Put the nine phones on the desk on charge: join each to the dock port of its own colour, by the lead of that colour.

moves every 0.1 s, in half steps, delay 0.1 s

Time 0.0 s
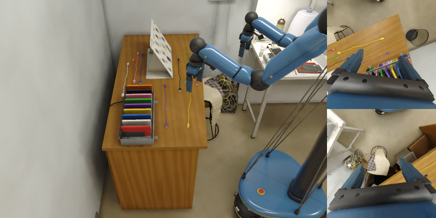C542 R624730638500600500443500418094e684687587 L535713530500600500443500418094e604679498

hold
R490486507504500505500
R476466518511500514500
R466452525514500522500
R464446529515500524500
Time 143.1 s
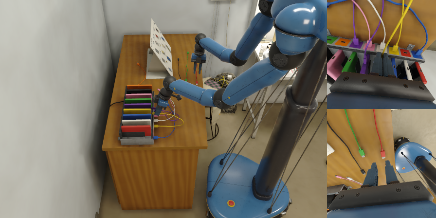C542 R551768636494597478600504492023e601705584 L485767535467594499502500400006e564696485

hold
L492502500
L496506501
hold
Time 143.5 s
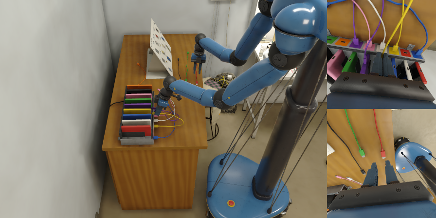C542 R550768636495597478600504492023e600705584 L485768535466594499502500400006e564696485

hold
hold
L500498500
L504496499
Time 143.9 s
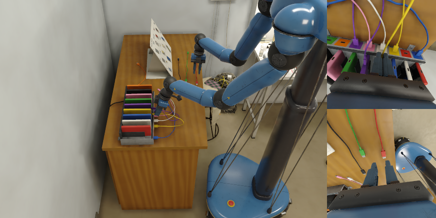C542 R550768636495597478600504492023e600705584 L485768535466594499502500400006e564696485

L506496499
L508496498
L506498499
hold
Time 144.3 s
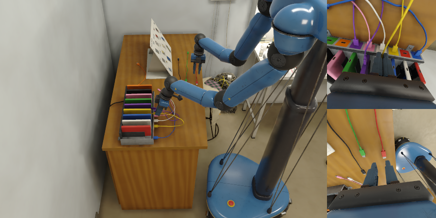C542 R550768636495597478600504492023e600705584 L486767535466594499502500400006e566697484

hold
hold
hold
hold
hold
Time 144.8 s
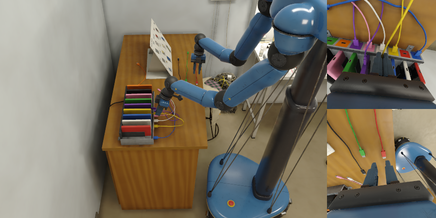C542 R550768636495597478600504492023e600705584 L486767535466594499502500400006e566697484

L498498500
hold
L500500500
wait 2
L502498498
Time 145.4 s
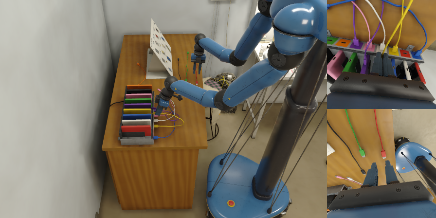C542 R550768636495597478600504492023e600705584 L486767535466594499502500400006e566697484

L500496498
L498496498
L496498499
L494500499
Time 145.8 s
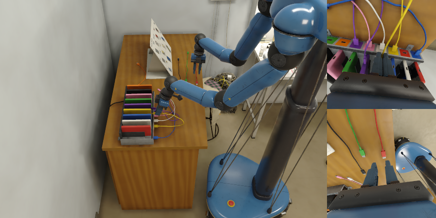C542 R550768636495597478600504492023e600705584 L486767535466594499502500400006e565697484

L492500500
L492498500500498502500
L490498500
L487498498499500504500
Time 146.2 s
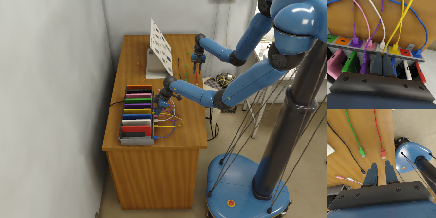C542 R550768636495597478600504492023e601705584 L485767535466594499503500400006e564696485

L484498499
L480498500
L477498499501500506500
L477498499
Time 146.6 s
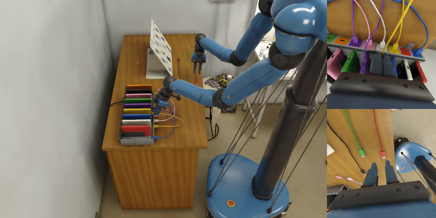C542 R551768636495597478600504492023e601705584 L483767535465594499502500400006e563696485

hold
hold
L484498501
L492498500500500502500
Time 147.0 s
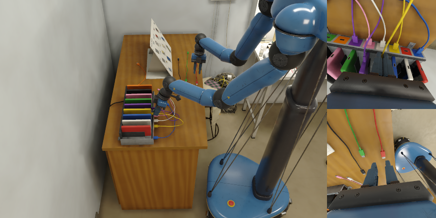C542 R551768636494597478600504492023e601705584 L483767535465594499502500400006e563696485

L498498500500500500500
L502498500500500500500
L504498501500500500500
hold
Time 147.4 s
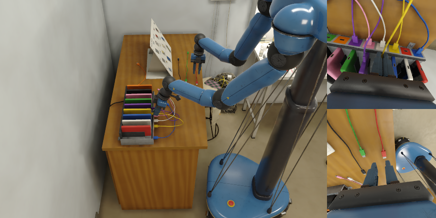C542 R550768636495598478600504492023e600705584 L483767535466594499502500400006e564696485

hold
L500498500
L496498499
hold
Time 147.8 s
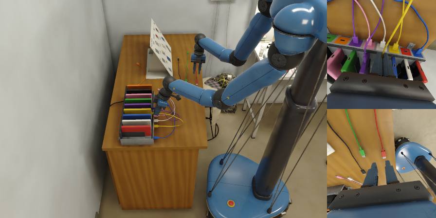C542 R550768636495597478600504492023e600705584 L483767535466594499502500400006e563696485

hold
L498498500
hold
L498498500500500500512
hold
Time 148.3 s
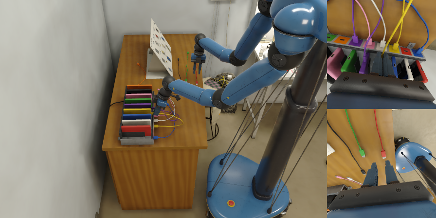C542 R550768636495597478600504492023e601705584 L483767535467594499502500400006e563696485

hold
L498498500500500502500
hold
L502502498
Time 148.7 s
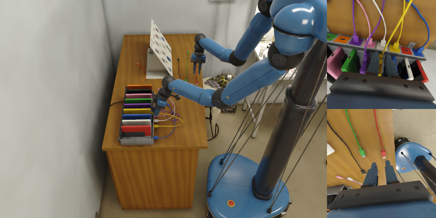C542 R550768636495597478600504492023e600705584 L483767535466594499502500400018e563696485

L504496499
L508468498
R502500500 L512438500
R507502494495498497500 L514432499
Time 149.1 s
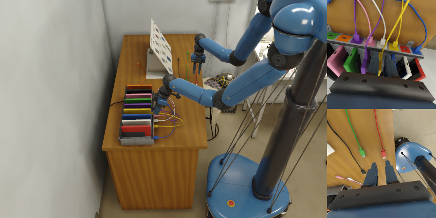C542 R550768636495597478600504492023e601705584 L484760535466594499502500400018e565697484

R510506490493496493500 L516442499
R507504493495498495500 L510468500
hold
L500500500
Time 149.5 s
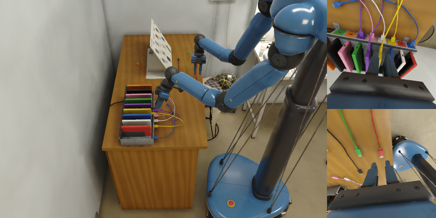C542 R552769634498597475600500493023e600705585 L486752535466594499502500400018e567698483

hold
R500504500 L500498500
R502526500
R502550500498500500500
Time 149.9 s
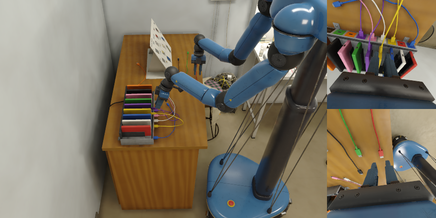C542 R552771634498597475600500493023e600704585 L486752535466594499502500400018e567698483

R500556500
R500550500
R500540500
R500530500
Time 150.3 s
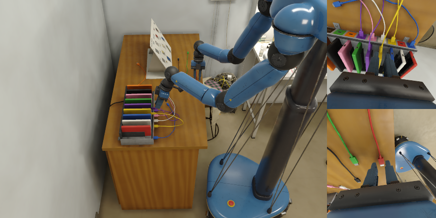C542 R552783634498596473600500493023e598703588 L486752535466594499502500400018e567698483

R502522500
R502516500
R500508500
hold
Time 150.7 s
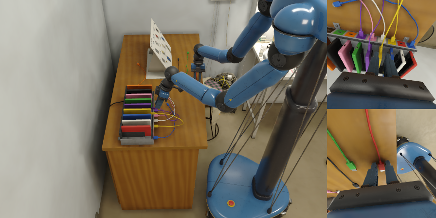C542 R552786634498596474600500493023e597703589 L486752535466594499502500400018e567698483

R500500500
R500500500500500500477
hold
hold
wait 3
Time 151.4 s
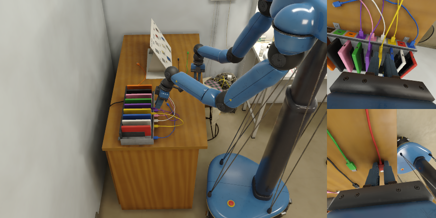C542 R552787634498596474600500493015e597703589 L486752535466594499502500400018e567698483

R500498500
R500490502
R501480506
R502470508
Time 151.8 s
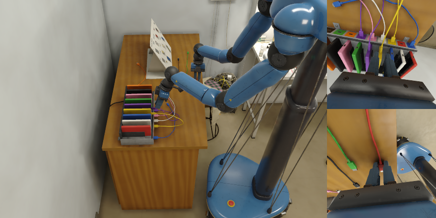C542 R552784635498597474600500493015e598703589 L486752535466594499502500400018e567698483

R502464510
R501476506
hold
hold
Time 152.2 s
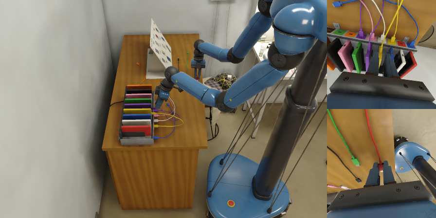C542 R552780636498596474600500493015e598703589 L486752535466594499502500400018e567698483

R486492472498508490500 L502502481499500496500
R474484444496516482500 L504502460498500492500
R466482423498520478500 L503504446498500492500
R460478414498522478500 L504502442500502492500
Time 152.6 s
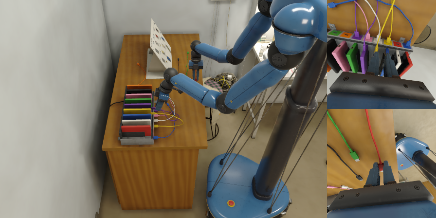C542 R547777626506596472598489483015e596704584 L487752528470595498502499400018e568700480

R457476411500524480500 L508504439500502492500
R457478411500526480500 L506502442498500492500
R458478413502526481500 L508502441498500492500
R456476415503526483500 L508502441500502492500
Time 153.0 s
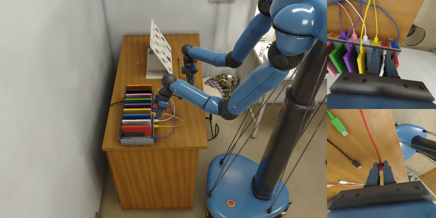C542 R537772607516595472590475465015e593705578 L488753515476597499501499400018e570702473

R456476413505526485500 L508502441501502494500
R456474413505526487500 L508500441499500494500
R456472413508526488500 L508500439499500494500
R456470415508528490500 L510502439501502494500
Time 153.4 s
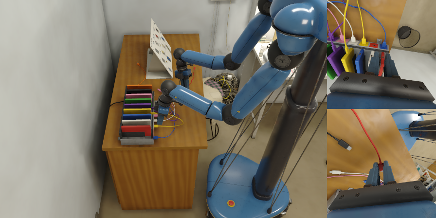C542 R528767587520594473578468447015e589704572 L490753501481598499500499400018e573705468

R454472415509528492500 L510500441501502496500
R456472413509528494500 L511500443499502496500
R456474413510528498500 L513500442499502496500
R456476413512528500500 L512500440499500496500
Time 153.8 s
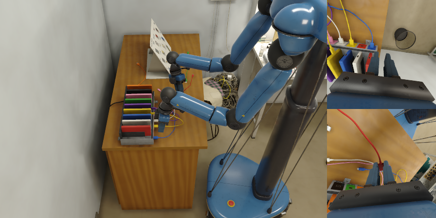C542 R518761568519595476564470429015e585703567 L493753488484599500498499400018e577706462

R456478413513530502500 L512498440501500496500
R456480413513530505500 L514498440501502496500
R456486415514530509500 L515498442
R457490417515530511500 L513498444500500498500
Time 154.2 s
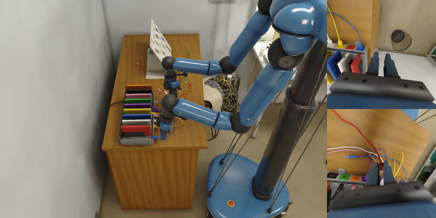C542 R508757549511598484547480414015e581702560 L496753475486599501498500400018e581707458

R459494421513530514500 L514498446
R462498422511528516500 L514496446498502498500
R462504424510528518500 L514498448
R463508428508528521500 L512498451500500498500
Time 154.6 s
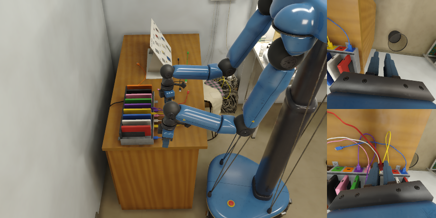C542 R499756531497600492528493404015e579701552 L499753463488599500497500400018e584708456

R464514432505528524500 L513498452
R466518433503526524500 L513496454
R471522439502524522500 L514496456
R475522448500520520500 L511498463498502500500
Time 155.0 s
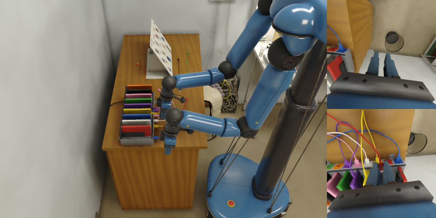C542 R492760517480598498508500400015e578699546 L501752453488599501497500400018e587709454

R486514470498512513500 L506498478
hold
R500500502
L500500502
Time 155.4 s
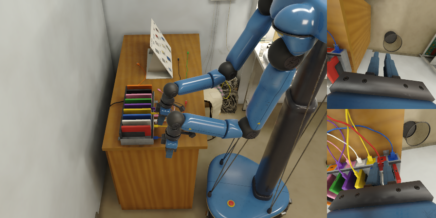C542 R490762513474597499503499400015e578699544 L502752450488599500496500400018e588709454

hold
hold
R500530500
R498558500502502500500
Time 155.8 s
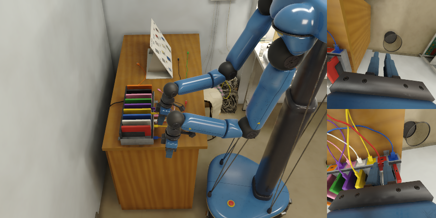C542 R490765513475597499503499400015e578699544 L502752450488599500496499400018e588709454

R498562500
R498554500
R498544500
R498530500
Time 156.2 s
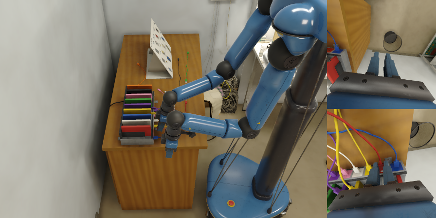C542 R489777513475597500502500400015e574697543 L502752450488599500496499400018e588709454

R498520500
R494512501
R492506500
R492502500
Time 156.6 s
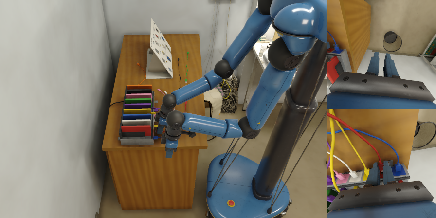C542 R488781513475597500502500400015e572695542 L502752450488599500496499400018e588709454

R492500500
R492498500500500502500
R492498500
R488500500
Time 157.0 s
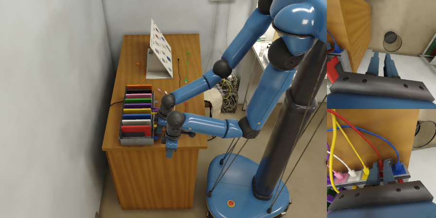C542 R487781513474597500502500400015e570694541 L502752450488599500496499400018e588709454

R486500501498500502500
R484500501499500504500
R482500500
R478500500501502506500
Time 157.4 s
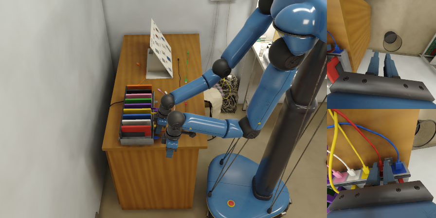C542 R486781513474597500502500400015e569693541 L503752450488599500496499400018e588709454

R478500500
hold
hold
R486500501498500502500
R492500500498500500500
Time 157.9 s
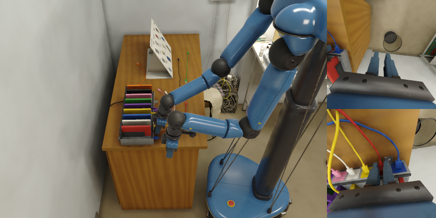C542 R485781513473596500502501400015e568692540 L503752450488599500496499400018e588709454

R500500500500500498500
R504500501
R506500501
R506500501
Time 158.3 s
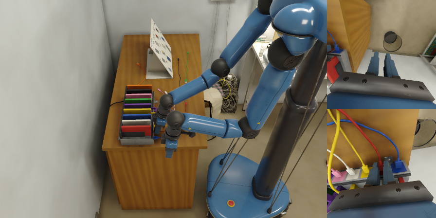C542 R485781513474597500502500400015e569693541 L502752450488599500496499400018e587709454

hold
hold
hold
R506500501500500498512
hold
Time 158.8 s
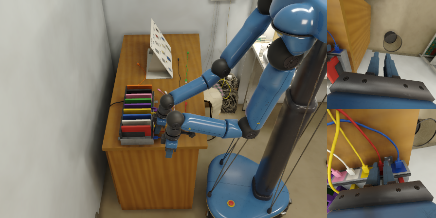C542 R485781513473596500502500400015e569693541 L502752450488599500496499400018e587709454

hold
hold
R502492500
R502464500
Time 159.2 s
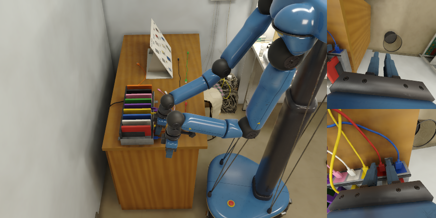C542 R486780513474597499502500400027e570693541 L502752450488599500496499400018e588709454

R502432502502500502494
R509410504502502502500
R517406511500508500500
R522432530499518496500
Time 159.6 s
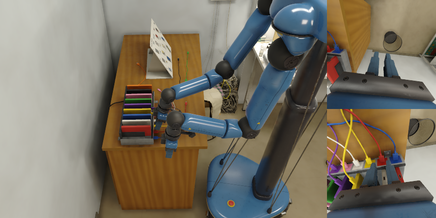C542 R487765513473596500501501400021e577698544 L502752450488599500496499400018e588709454

R523464551498530492500
R523486561496536493500
R525494560496536493500
R524498558496536493500
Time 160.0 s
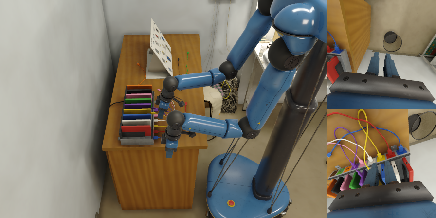C542 R492757524478597504478499402021e581701549 L502752450488599500496499400018e588709454

R526500558497536495500
R528500558495536495500
R528500558495536495500
R526500556495536497500
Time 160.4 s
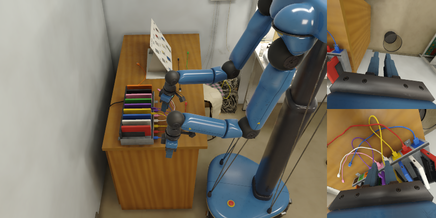C542 R498757537484598505452497412021e586704553 L502752450488599500496499400018e588709454

R528500558497536496500
R528500558497536496500
R530500555498536498500
R532500555498536498500
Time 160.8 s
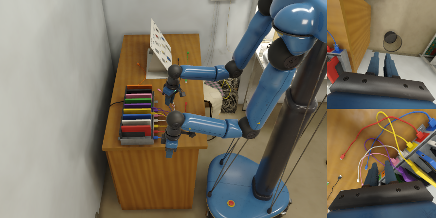C542 R504757550487599506430496429021e591706557 L502752450488599500496499400018e588709454

R532500555498536498500
R534504554500536498500
R533506552499536496500
R537510550499536496500
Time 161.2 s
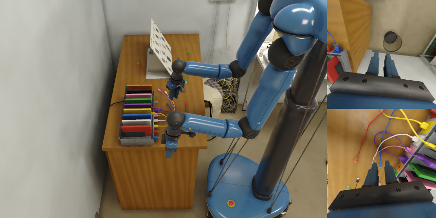C542 R511758562491599508413496451021e597707560 L502752450488599500496499400018e588709454

R536512548499536496500
R540516547497536496500
R540516545497536496500
R541520543499536496500
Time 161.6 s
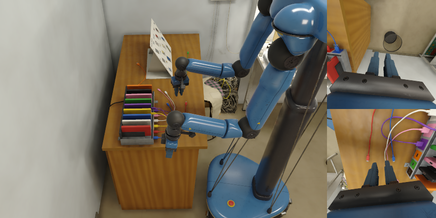C542 R519761572496600507403497477021e602708562 L502752450488599500496499400018e588709454

R541522541499536496500
R543524540500536498500
R538522537500534498500
R525514521500520498500
